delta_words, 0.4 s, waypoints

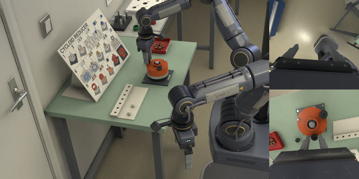R -36 1084 1646, 0 100 0, -40 0 -92, 31. L 69 986 928, 0 100 0, -19 0 98, 110. Base. Camera 1186, -6 61 79, 100 9 0

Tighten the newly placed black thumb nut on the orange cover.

R right 0 ccw 1 close 19 L right 0 B500500500
